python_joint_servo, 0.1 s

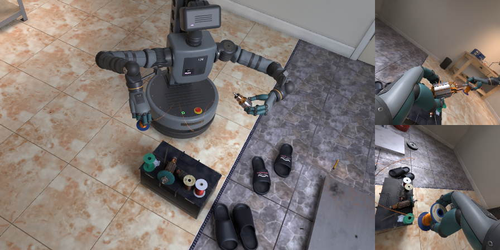R joints -32 106 64 99 100 -84 18, 419 -328 550, -6 0 -100, 99 12 -6, 27, tips 16 24 123, 24 70 125, 6 64 125, -10 43 55, -22 42 50. L joints 71 60 -49 90 138 -56 27, 469 118 593, -29 -93 -24, -95 31 -5, 34, tips 10 -20 124, 23 -70 125, 6 -69 125, -10 -43 56, -22 -42 51. Torso joints 115. Camera 1254 -508 1595, -57 26 -78, 29 95 11
right.servo_j([-0.556, 1.857, 1.110, 1.726, 1.747, -1.473, 0.310])
right.gripper.move(0.027)
right.move_thumb(0.016, 0.024, 0.123)
right.move_index(0.024, 0.070, 0.125)
right.move_middle(0.006, 0.064, 0.125)
right.move_ring(-0.010, 0.043, 0.055)
right.move_little(-0.022, 0.042, 0.050)
left.servo_j([1.245, 1.047, -0.852, 1.563, 2.412, -0.981, 0.475])
left.gripper.move(0.034)
left.move_thumb(0.010, -0.020, 0.124)
left.move_index(0.023, -0.070, 0.125)
left.move_middle(0.006, -0.069, 0.125)
left.move_ring(-0.010, -0.043, 0.056)
left.move_little(-0.022, -0.042, 0.051)
torso.move(0.115)

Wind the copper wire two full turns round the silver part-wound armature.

right.servo_j([-0.568, 1.854, 1.081, 1.712, 1.687, -1.447, 0.407])
right.gripper.move(0.012)
right.move_thumb(0.017, 0.050, 0.116)
right.move_index(0.022, 0.055, 0.121)
right.move_middle(0.006, 0.052, 0.120)
left.servo_j([1.202, 1.019, -0.855, 1.539, 2.481, -1.024, 0.513])
left.gripper.move(0.019)
left.move_thumb(0.018, -0.057, 0.112)
left.move_index(0.021, -0.054, 0.120)
left.move_middle(0.006, -0.053, 0.119)
left.move_ring(-0.011, -0.043, 0.056)
left.move_little(-0.021, -0.041, 0.052)
